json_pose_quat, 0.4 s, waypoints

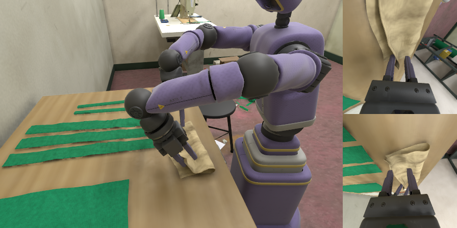R 402 178 44, -8 38 -92, -98 -18 1, 30. L 371 315 39, -55 0 -84, -82 -22 53, 21. Camera 387 685 401, 4 -84 -54, -100 -3 -3
{"right": {"position": [0.402, 0.178, 0.044], "rotation": [0.125, -0.753, 0.628, 0.155], "gripper": 0.030}, "left": {"position": [0.371, 0.315, 0.039], "rotation": [0.177, 0.747, -0.600, -0.224], "gripper": 0.021}}

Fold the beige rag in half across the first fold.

{"right": {"position": [0.404, 0.177, 0.056], "rotation": [0.127, -0.754, 0.627, 0.150]}, "left": {"position": [0.393, 0.320, 0.047], "rotation": [0.169, 0.750, -0.602, -0.216], "gripper": 0.024}}
